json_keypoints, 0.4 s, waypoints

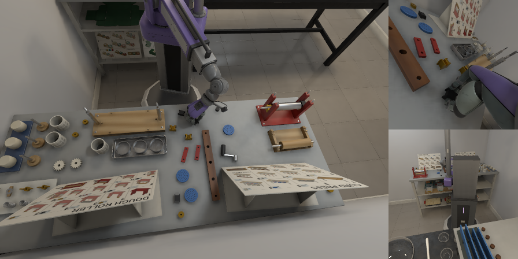R 541 263 879, 0 0 -100, 61 -79 0, 19, tips 15 29 122, 21 62 123, 4 64 122, -13 58 119, -28 60 108. Base. Camera 992 273 1705, -44 -1 -90, -16 98 7
{"arm": {"points": [541.7, 262.9, 998.7, 529.2, 278.0, 878.7, 553.2, 247.2, 878.7], "thumb": [14.9, 29.2, 121.6], "index": [21.2, 62.3, 122.7], "middle": [3.8, 64.1, 122.4], "ring": [-12.6, 57.6, 119.4], "little": [-27.7, 59.9, 107.6]}, "base": [0.0, 0.0, 0.000]}

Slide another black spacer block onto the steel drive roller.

{"arm": {"points": [541.7, 262.9, 998.7, 533.7, 272.3, 878.7, 548.8, 252.9, 878.7], "thumb": [15.9, 34.7, 120.1], "index": [21.1, 59.4, 121.7], "middle": [3.8, 62.6, 122.4], "ring": [-11.5, 66.0, 118.9], "little": [-27.7, 75.3, 107.6]}, "base": [-0.2, 0.1, 0.000]}
